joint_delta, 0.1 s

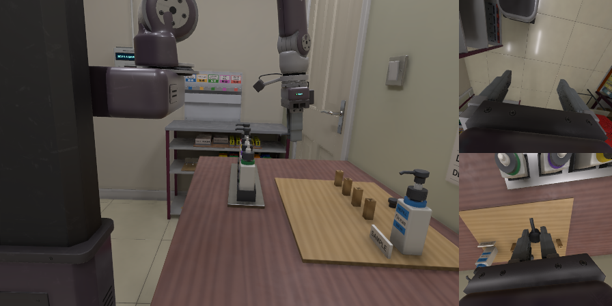R joints 68 32 11 126 -21 6 41, 172 -494 175, 0 -10 -99, 100 2 -1, 22. L joints 9 24 11 105 0 40 -8, 442 245 273, 0 0 -100, 0 100 0, 94. Torso joints 845. Base. Camera -554 -312 310, 97 -2 -25, -1 -100 4

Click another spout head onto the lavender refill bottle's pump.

R403400593526455494657478 L500500500500501500499500 B500500500
